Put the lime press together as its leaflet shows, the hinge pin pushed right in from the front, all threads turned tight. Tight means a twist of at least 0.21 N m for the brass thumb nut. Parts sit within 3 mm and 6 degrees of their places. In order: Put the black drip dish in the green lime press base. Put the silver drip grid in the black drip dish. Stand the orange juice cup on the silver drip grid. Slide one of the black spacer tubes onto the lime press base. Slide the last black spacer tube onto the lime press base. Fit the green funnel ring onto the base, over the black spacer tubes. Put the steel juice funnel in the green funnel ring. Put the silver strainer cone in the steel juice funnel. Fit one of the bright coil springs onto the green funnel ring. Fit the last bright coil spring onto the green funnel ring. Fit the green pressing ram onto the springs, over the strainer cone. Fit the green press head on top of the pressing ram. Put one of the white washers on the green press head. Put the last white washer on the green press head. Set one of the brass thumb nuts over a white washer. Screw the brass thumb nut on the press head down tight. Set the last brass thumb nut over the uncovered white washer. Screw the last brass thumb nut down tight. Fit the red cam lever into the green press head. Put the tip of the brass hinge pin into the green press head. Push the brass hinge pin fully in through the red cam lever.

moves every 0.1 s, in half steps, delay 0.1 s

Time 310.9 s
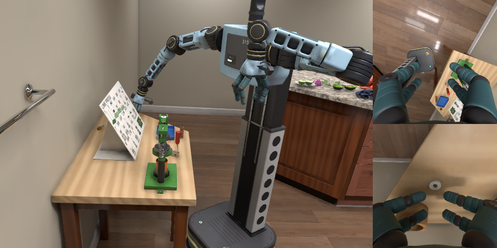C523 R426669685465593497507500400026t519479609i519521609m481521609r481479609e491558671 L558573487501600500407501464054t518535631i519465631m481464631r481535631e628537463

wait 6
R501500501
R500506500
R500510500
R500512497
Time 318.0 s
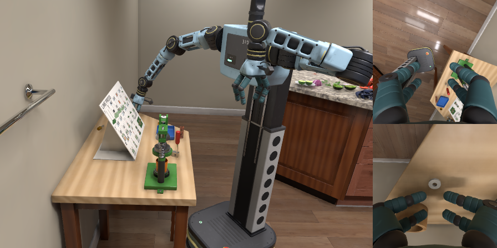C523 R426670685465594498507500400026t519479610i519521609m481521609r481479609e490558671 L558573487501600500407501464054t518535631i519465631m481464631r481535631e628537463

R506514500
R506514500
R504514499
R503514500
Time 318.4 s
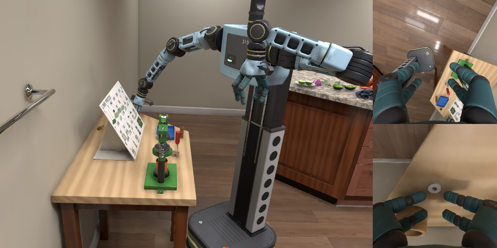C523 R426672685465594497507500400026t519479610i519521609m481521609r481479609e491560670 L558573487501600500407501464054t518535631i519465631m481464631r481535631e628537463

R503514500
hold
hold
R503498500t500499500
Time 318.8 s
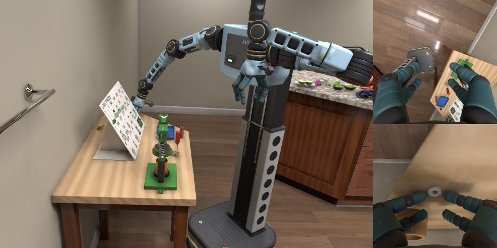C523 R426674685465594497507500400025t519480609i519521609m481521609r481479609e491563669 L558573487501600500407501464054t518535631i519465631m481464631r481535631e628537463

hold
hold
hold
hold
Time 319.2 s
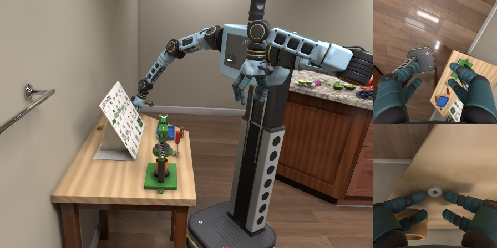C523 R426674685465594497507500400026t519479609i519521609m481521609r481479609e491562669 L558573487501600500407501464054t518535631i519465631m481464631r481535631e628537463

hold
Rt500505500i500495500m500495500r500505500
hold
Rt500505500i500495500r500505500
Rt500505500i500495500m500495500r500505500
Rt500505500i500495500m500495500r500505500
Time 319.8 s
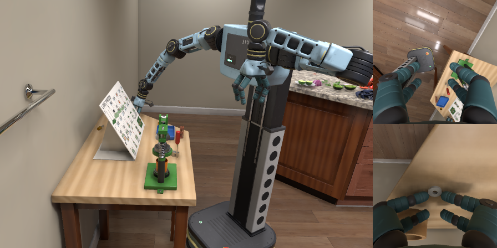C523 R426674685465594497507500400017t519484609i519517609m481516609r481483609e491562669 L558573487501600500407501464054t518535631i519465631m481464631r481535631e628537463

Rt500505500i500495500m500495500r500505500
Rt500499500i500501500m500495500r500505500
Rm500495500r500505500
Rm500495500r500505500
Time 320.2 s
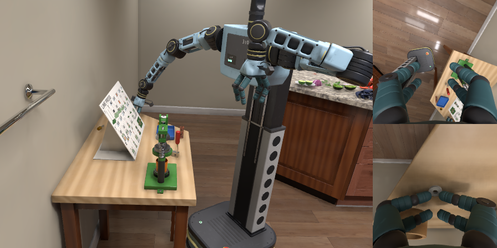C523 R427673685465594497507500400011t519487610i519514610m481511609r481489609e491562669 L558573487501600500407501464054t518535631i519465631m481464631r481535631e628537463

Rm500495500r500505500
Rt500501500i500498500m500500499r500500499
Ri500497499m500500499r500500499
R501498499t500502500r500501499
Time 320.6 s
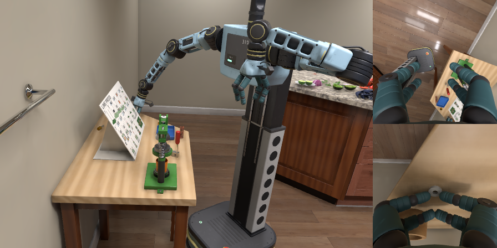C523 R426673685465594497507500400012t519486609i519514609m481507609r481493609e491562669 L558573487501600500407501464054t518535631i519465631m481464631r481535631e627537463

R501498499t500502499m500499499r500501499
R501496499
Ri500498499r500501499
R503492500
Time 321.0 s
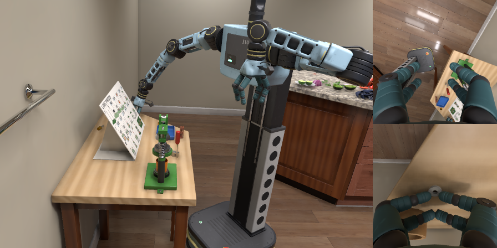C523 R427673685465594497507500400011t519487609i519513609m481507608r481493608e491562669 L558573487501600500407501464054t518535631i519465631m481464631r481535631e628537463

R501490501
R501490501
hold
R503496500
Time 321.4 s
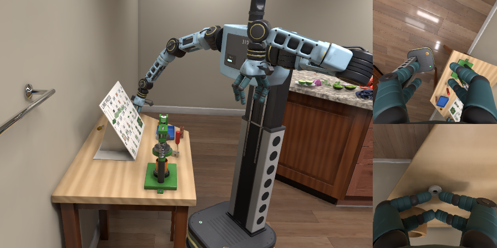C523 R426672685465594497507500400010t519487609i519513609m481507608r481493608e491561670 L558573487501600500407501464054t518535631i519465631m481464631r481535631e628537463

hold
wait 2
R501480499
R501460499
R506434492500494500500
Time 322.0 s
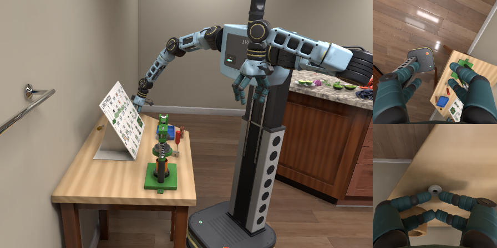C523 R426671685465594497507500400010t519487609i519513609m481507608r481493608e491560670 L558573487501600500407501464054t518535631i519465631m481464631r481535631e628537463

R518416481500488500500
R537412460500482500500
R553412440499478499500e583438578
R568422418499474499500
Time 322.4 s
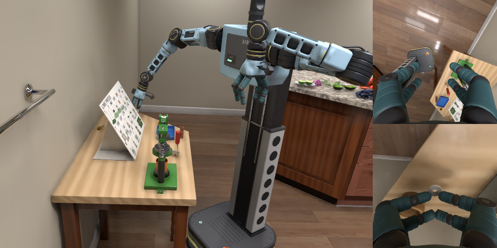C523 R429659682465594496513501401010t519487609i519513609m481507608r481493608e494549677 L558573487501600500407501464054t518535631i519465631m481464631r481535631e627537463

R576426405499472501500
R579432397500472503500e580466546 Le500500500
R581438390500472503500
R581444384500470503500
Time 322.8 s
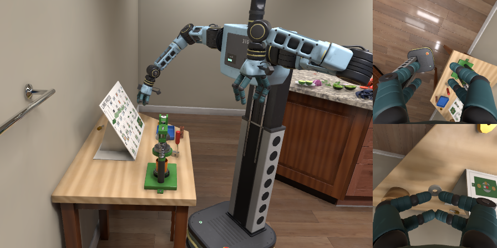C523 R441648667466594491527500404010t519487609i519513609m481507608r481493608e509543688 L558572487501600500407501464054t518535631i519465631m481464631r481535631e628537463

R581448382500470500500
R576450378500470500500
R571450377499470499500
R565450372499470499500
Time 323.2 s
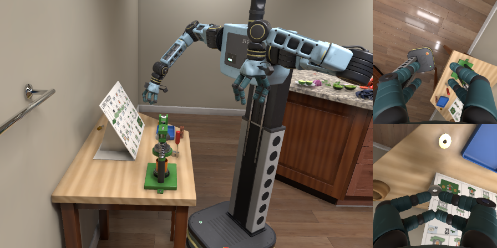C523 R452640649468594486541501409010t519487609i519513609m481507608r481493608e516539691 L558573487501600500407501464054t518535631i519465631m481464631r481535631e627537462

R558450371499470499500
R551452366500470500500
R541452364499470501500e458516484
R537452363500470500500
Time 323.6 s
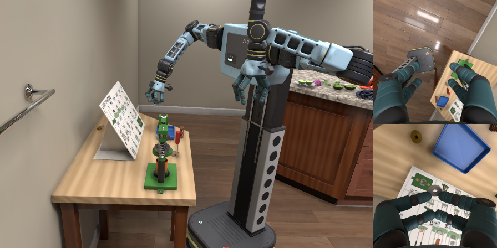C523 R461633629470594481555501416010t519487609i519513609m481507608r481493608e515538691 L558573487501600500407501464054t518535631i519465631m481464631r481535631e627537462

R530450361497470500500
R527450361499470499500
R525450359499470499500
R525452362500472500500
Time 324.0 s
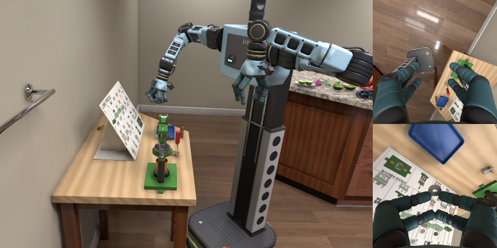C523 R466625607474594477568500426010t519487609i519513609m481507608r481493608e505542686 L558573487501600500407501464054t518535631i519465631m481464631r481535631e627537462

R524452361500472500500
R524452361499472501500
R524450361499470501500e411502400
R527450361497470500500e418498391
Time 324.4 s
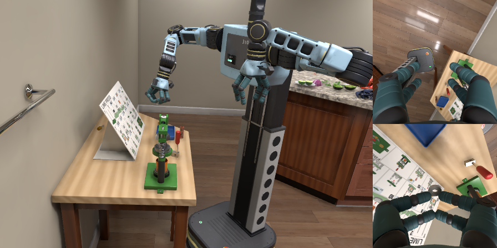C523 R469618585478594473578501437010t519487609i519513609m481507608r481493608e490544674 L558573487501600500407501464054t518535631i519465631m481464631r481535631e627537462

R524450361499470499500e424490382
R527452361499470499500e434492376
R524450361500472500500e443486370
R524450361499472501500
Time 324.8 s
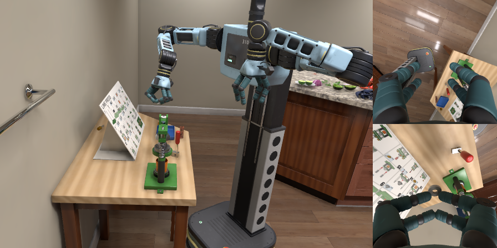C523 R473611563483594470587500451010t519487609i519513609m481507608r481493608e478544657 L558573487501600500407501464054t518535631i519465631m481464631r481535631e627537462

R524450361499472501500
R525450362497470500500
R525450362497470500500
R525450362497470500500
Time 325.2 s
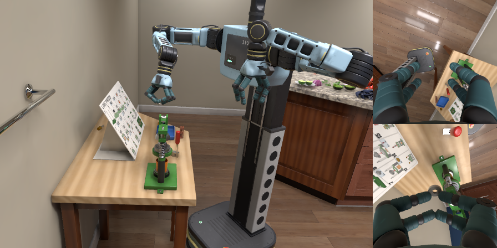C523 R476603541488594468593500464010t519487609i519513609m481507608r481493608e472541636 L558573487501600500407501464054t518535631i519465631m481464631r481535631e627538462

R524450361499472501500e508482367
R524452361499472501500e517484370
R524454361499472501500e528486371
R522462365497472500500e538490373
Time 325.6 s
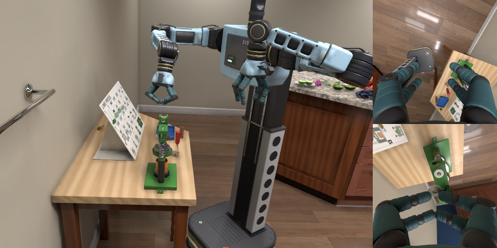C523 R480596519493594467598500479010t519487609i519513609m481507608r481493608e472539615 L558573487501600500407501464054t518535631i519465631m481464631r481535631e627538462

R522474371497474500500e546500376
R519492385496476501500
R515510404496480501500
R510536428496482501500
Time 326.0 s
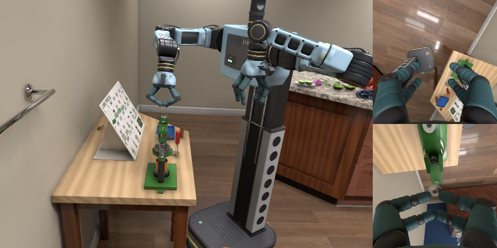C523 R483592498498594466600500494010t519487609i519513609m481507608r481493608e478538596 L558573486501600500407501464054t518535631i519465631m481464631r481535631e627538462

R506556451499484501500
R501568472499488501500
R499570487499492501500
R499552499
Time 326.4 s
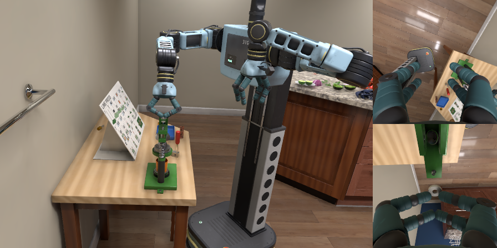C523 R485600490501594466600499502010t519487609i519513609m481507608r481493608e484543586 L558573487501600500407501464054t518535631i519465631m481464631r481535631e627538462

R498532504
hold
R498504504499500501500
R500500503
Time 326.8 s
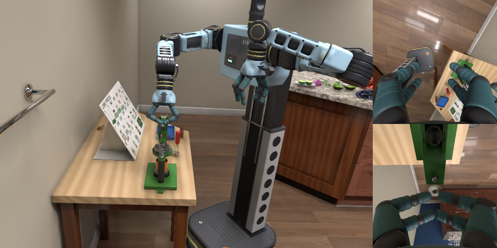C523 R485605489501594465600500503010t519487609i519513609m481507608r481493608e485546585 L558573487501600500407501464054t518535631i519465631m481464631r481535631e627538462

hold
hold
Rt500501500i500497498
R500498506
R500498508
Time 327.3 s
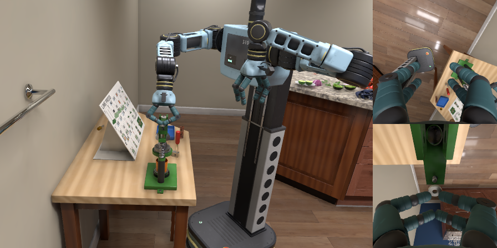C523 R485605489501594465600500503010t519487609i519513609m481507608r481493608e485546585 L558573487501600500407501464054t518535631i519465631m481464631r481535631e627538462

hold
hold
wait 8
R501500510
R502500514
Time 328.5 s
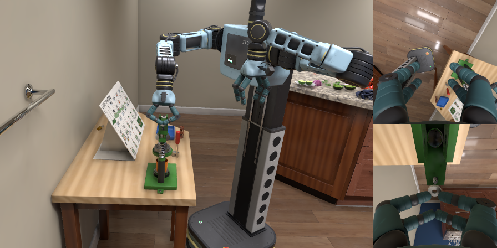C523 R484605490501594465600500503010t519487609i519513608m481507608r481493608e485546586 L558573487501600500407501464054t518535631i519465631m481464631r481535631e627538462

R502502517
R502500517
hold
R502502509
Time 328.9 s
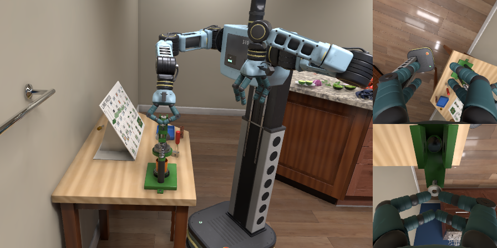C523 R485606492501594465600501503010t519487609i519513608m481507608r481493608e483546587 L558573487501600500407501464054t518535631i519465631m481464631r481535631e627538462

R501506504i500499500
R501510504
R500512503
R500514503
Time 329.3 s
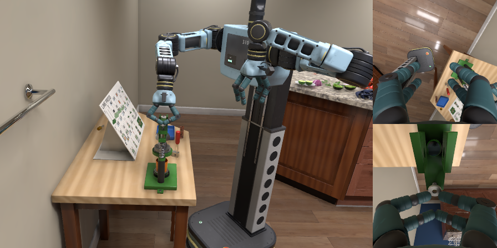C523 R485607492501594465600500503010t519487609i519513609m481507608r481493608e483546588 L558573487501600500407501464054t518535631i519465631m481464631r481535631e627538463

R501514501
R503514503
R503514503
R501512504
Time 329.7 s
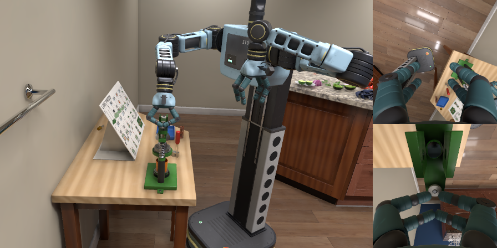C523 R485609492501594465600500503010t519487609i519513609m481507608r481493608e483548588 L558573487501600500407501464054t518535631i519465631m481464631r481535631e627538462

Ri500498499
hold
hold
Rt500500501i500499501m500500502r500500502
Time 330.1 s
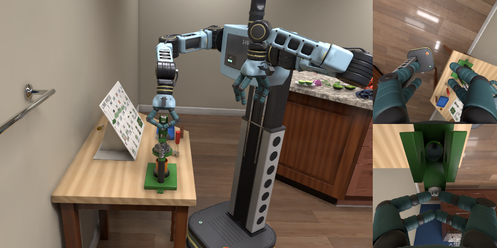C523 R485610492501594465600500503010t519487609i519513609m481507608r481493608e484548588 L558573487501600500407501464054t518535631i519465631m481464631r481535631e627538462

Rt500492511i500509512m500510513r500490513
Rt500474521i500529522m500532523r500468523
Rt500455521i500544521m500548521r500452521
Rt500451514i500545515m500544511r500456511
Ri500532502
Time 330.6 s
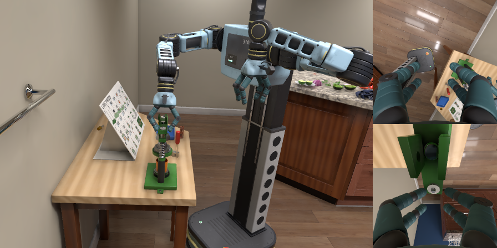C523 R485609493500594466600501503053t519466630i519534629m481533630r481467630e484548587 L559572487500600500407500464054t518535631i519465631m481464631r481535631e627537462

Rt500488498m500515498r500485498
Rm500510498r500490498
Rm500506499
R501492518500498500500t500510500i500489500m500490500r500510500
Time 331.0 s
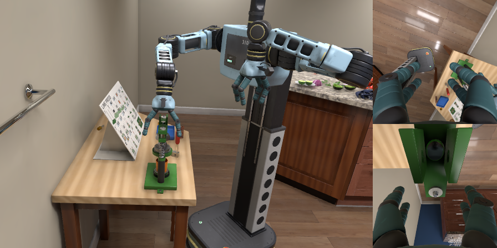C523 R484611492501594465600500503112t519434631i519565631m481563632r481437632e484548588 L558573486501600500407501464054t518535631i519465631m481464631r481535631e627538462

R494486546504496499500t500512500m500488500r500512500
R490478580506492500500t500511499i500489499r500511499
R487466613507490499500t500510499i500490499m500491499r500509499
R489460633508488500500t500511500i500489500m500490500r500510500
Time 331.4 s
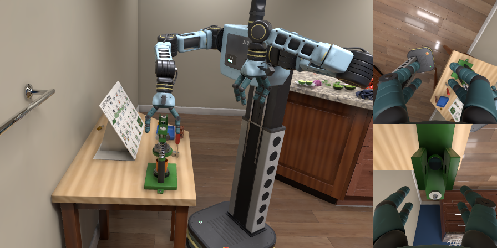C523 R484609497501594466600500505093t519446631i519555631m481554632r481446632e481547592 L558573486501600500407501464054t518535631i519465631m481464631r481535631e627538462

R491460644510488499500t500512500i500488500m500489500r500512500
R491468647510486499500t500512500i500488500m500489500r500512500
R491478650510486499500t500512500i500488500m500489500r500511500
R490488648511486500500t500512500i500488500m500489500r500512500
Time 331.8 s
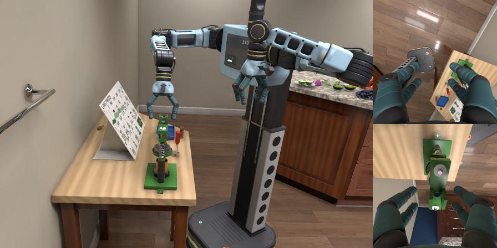C523 R482603518503595470599501511066t519460631i519542631m481542632r481459631e473543610 L558573487501600500407501464054t518535631i519465631m481464631r481535631e628538463

R490500651511486500500t500512500i500488500m500488500r500512500e494488626
R490510651511486500500t500505500i500489500m500488500r500511500e502488623
R491522650511486500500t500504500i500495500m500495500r500506500 Le496498501
R493530648511486500500t500501500r500502500
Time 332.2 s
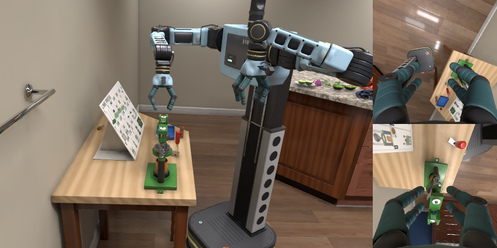C523 R480603540504597474598501518039t519474631i519528631m481529632r481472631e471541630 L558573487501600500407501464054t518535631i519465631m481464631r481535631e628537463

R493538645511486500500t500504500i500496499m500495499r500504499
R491544644511486500500t500501500i500498500m500497500r500502500
R490546643510486502500t500503499i500495499m500494499r500505499
R491548644510486502500t500499500i500500501m500499500r500499500
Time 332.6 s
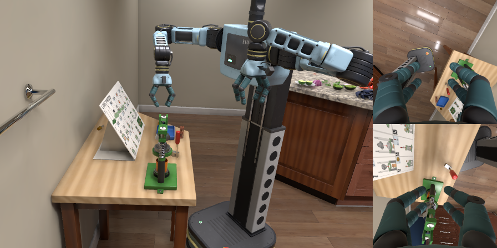C523 R479608563505598479597501525032t519476631i519524631m481525631r481476631e475542650 L558573487501600500407501464054t518535631i519465631m481464631r481535631e628537463

R493548643510486502500t500499500i500501500r500499500
R493550643510486502500
R492550641510486502500m500501500
R492548641510486502500
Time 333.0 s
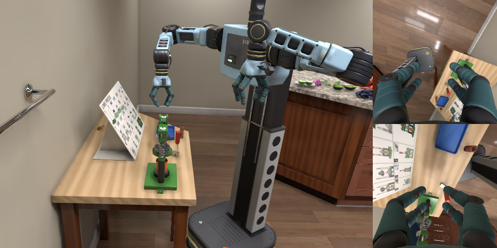C523 R477615585505599484595501532032t519476631i519524631m481523631r481476631e484543667 L558573487501600500407501464054t518535631i519465631m481464631r481535631e628537463

R492548641510486502500
R493548640508488503500
R493548640508488503500
R493548640510488505500
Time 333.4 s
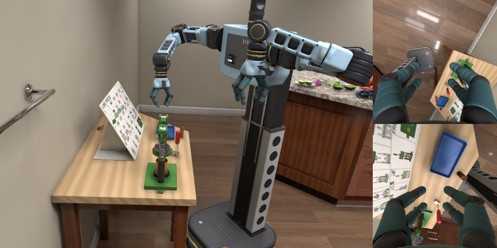C523 R475623606505599488592500539033t519476631i519524631m481524631r481476631e497543680 L558573487501600500407501464054t518535631i519465631m481464631r481535631e628537463

R493548640510486505500e576486544
R492552638510486505500e568488538
R493558637510486505500e557490529
R493566629508488503500e540490520
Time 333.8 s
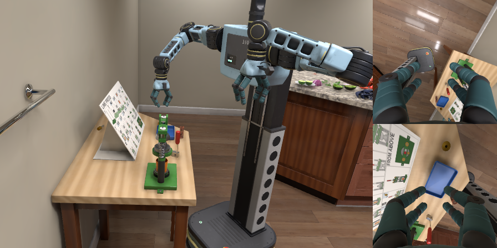C523 R474631628503600493589500546033t519476631i519524631m481524631r481476631e509540688 L558573487501600500407501464054t518535631i519465631m481464631r481535631e627538462

R494576617507488505500e519494509
R496584599507488505500e497500500
R497590576507488505500e475508488
R499590552507490505500e461518479
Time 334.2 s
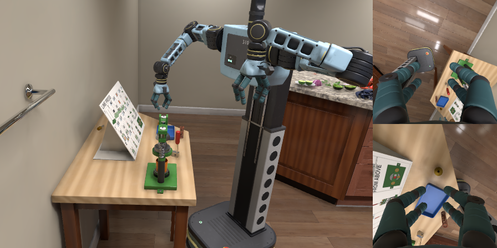C523 R472643647502600497586500552033t519476631i519524631m481524631r481476631e514539690 L558573487501600500407501464054t518535631i519465631m481464631r481535631e627538462

R500582530
R501566516
R503546506503498503500
R503528503
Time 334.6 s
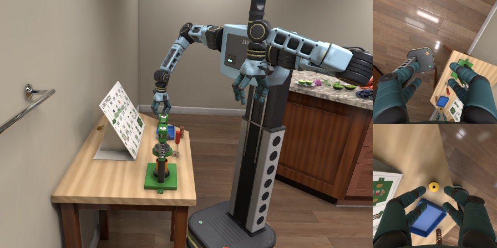C523 R472656654501600499583500555033t519476631i519524631m481524631r481476631e507542687 L558573487501600500407501464054t518535631i519465631m481464631r481535631e627537462

hold
hold
R501500499
R501500499
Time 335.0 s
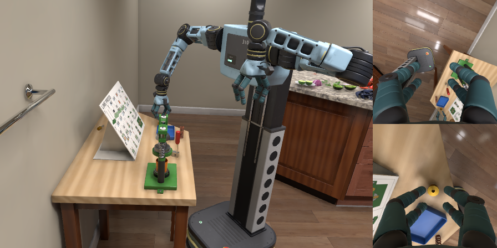C523 R472660654500600500583500556033t519476631i519524631m481524631r481476631e505543686 L558573487501600500407501464054t518535631i519465631m481464631r481535631e627537462

hold
hold
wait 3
R503498497
hold
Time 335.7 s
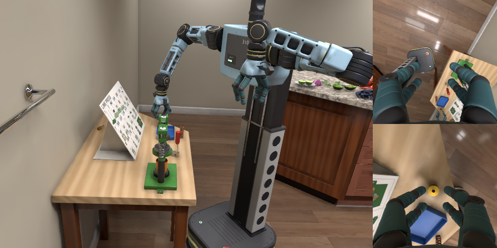C523 R472660654500600500583500556033t519476631i519524631m481524631r481476631e505543686 L558573487501600500407501464054t518535631i519465631m481464631r481535631e627537462

hold
hold
R503500500
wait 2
R500522500
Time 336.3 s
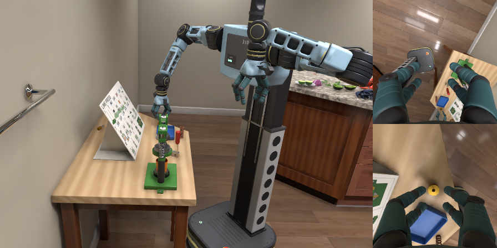C523 R472660653500600500583500556033t519476631i519524631m481524631r481476631e505543686 L558573487501600500407501464054t518535631i519465631m481464631r481535631e627537462

R497542500
R497556500499500499500
R499554499
R500538500
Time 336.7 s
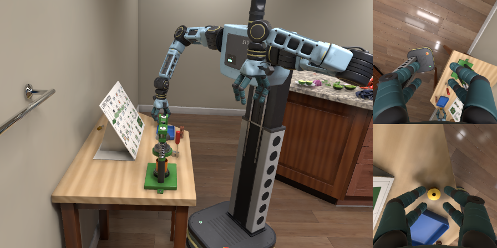C523 R472666653500600500583500556033t519476631i519524631m481524631r481476631e501545683 L558573487501600500407501464054t518535631i519465631m481464631r481535631e627537462

R503520500
hold
Rt500505500i500495500m500495500r500505500
hold
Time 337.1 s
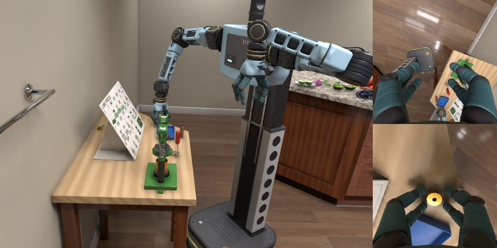C523 R472670653501600500583500556032t519476631i519524631m481524631r481476631e497548680 L558573487501600500407501464054t518535631i519465631m481464631r481535631e627537462

Rt500505500i500495500m500495500r500505500
Rt500505500i500495500m500495500r500505500
Rt500505500i500495500m500495500r500505500
Rt500505500i500495500m500495500r500505500
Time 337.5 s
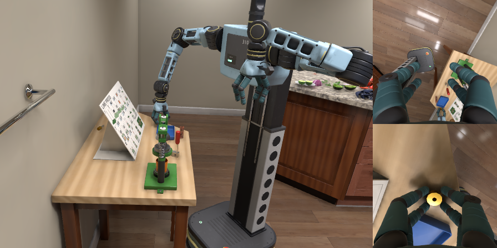C523 R472670653501600500583500556019t519483631i519518631m481518631r481482631e497548680 L558573487501600500407501464054t518535631i519465631m481464631r481535631e627537462

Rt500505500i500495500m500495500r500505500
Rt500505500i500495500m500495500r500505500
Rt500505500i500495500m500495500r500505500
Rt500505500i500495500m500495500r500505500
